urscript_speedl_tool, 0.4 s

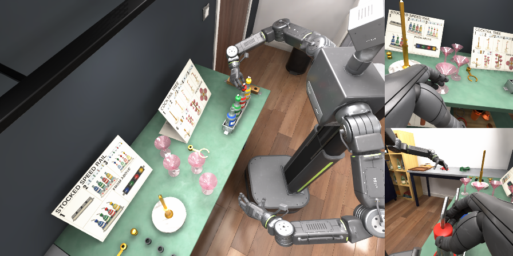R 265 982 917, 56 72 -40, -46 -13 -88, 22, tips 13 20 105, 20 53 105, 5 56 105, -8 36 47, -18 35 43. L 233 1004 286, 13 64 76, 98 0 -18, 81, tips 13 11 103, 17 -89 104, 3 -90 105, -10 -90 102, -24 -88 86. Base. Camera 1205, -2 84 54, 100 3 0

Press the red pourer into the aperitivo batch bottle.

speedl(in_tool([-0.032, -0.008, 0.035, -0.09, 0.00, -0.08]), a=5) # right
rq_move(235) # right
set_thumb([0.006, 0.039, -0.023]) # right
set_index([-0.004, -0.021, -0.009]) # right
set_middle([-0.001, -0.022, -0.013]) # right
set_ring([0.000, 0.000, 0.000]) # right
set_little([0.000, 0.000, 0.000]) # right
speedl(in_tool([0.000, 0.000, 0.000, 0.00, 0.00, 0.00]), a=5) # left
rq_move(0) # left
set_thumb([0.000, 0.000, 0.000]) # left
set_index([0.000, 0.000, 0.000]) # left
set_middle([0.000, 0.000, 0.000]) # left
set_ring([0.000, 0.000, 0.000]) # left
set_little([0.000, 0.000, 0.000]) # left
set_base([0.000, 0.000, 0.000])
